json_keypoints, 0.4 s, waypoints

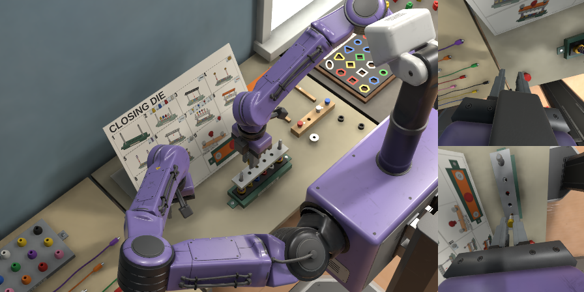R 401 31 142, 0 0 -100, -100 0 0, 14. L 429 264 131, 0 0 -100, -50 -87 0, 26. Base. Camera -234 704 1496, 43 -39 -81, -69 -72 -2
{"right": {"points": [400.6, 30.8, 262.4, 417.8, 30.5, 142.4, 383.4, 30.5, 142.4]}, "left": {"points": [428.8, 264.1, 251.4, 417.2, 243.9, 131.5, 440.2, 284.0, 131.4]}, "base": [0.0, 0.0, 0.000]}

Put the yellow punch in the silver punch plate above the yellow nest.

{"right": {"points": [399.0, 35.6, 252.7, 408.9, 35.6, 132.7, 388.9, 35.6, 132.7]}, "left": {"points": [429.0, 263.5, 251.6, 417.3, 243.3, 131.7, 440.3, 283.4, 131.6]}, "base": [-0.1, 0.0, 0.000]}
